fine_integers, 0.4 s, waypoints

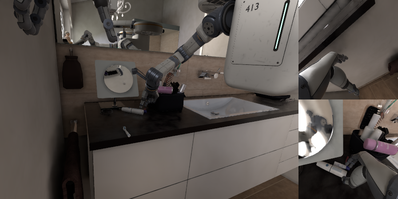R 219 -471 57, 27 -25 -93, -68 -74 1, 36, tips 15 21 124, 24 72 125, 6 72 125, -10 40 66, -21 39 60. L 531 -24 334, 0 0 -100, -100 0 0, 96, tips 15 12 123, 21 -106 124, 4 -106 125, -13 -107 122, -28 -104 102. Camera 529 270 293, -41 -88 -25, -91 41 6
21917,-47103,5687,27535,-10688,5199,3626,1517,2116,12422,2365,7249,12534,600,7236,12499,-958,4015,6608,-2137,3898,5972,53084,-2423,33409,22227,-22191,-2,9600,1508,1196,12310,2109,-10566,12423,399,-10620,12530,-1253,-10689,12155,-2814,-10438,10222

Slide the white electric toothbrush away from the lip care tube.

23054,-47837,2076,27545,-10666,5278,3635,1505,2184,12451,2363,7254,12532,605,7345,12564,-959,4018,6616,-2036,3902,5974,53091,-2425,33382,22226,-22193,-4,9600,1507,1197,12310,2109,-10566,12423,399,-10620,12530,-1254,-10689,12155,-2814,-10438,10222
